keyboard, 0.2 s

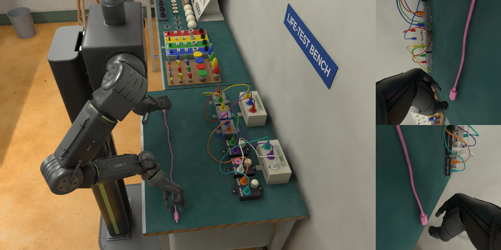R -44 1008 575, 10 67 -74, 99 0 13, 14, tips 13 21 104, 13 57 105, 6 36 62, -9 34 55, -19 33 49. L -114 1009 1122, -9 67 74, -99 0 -13, 14, tips 13 -21 105, 13 -58 106, 5 -36 62, -9 -34 55, -18 -33 50. Base. Camera 1050, 0 71 70, 100 0 0

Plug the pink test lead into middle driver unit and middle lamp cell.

R> f1 x1 L> f1 x1
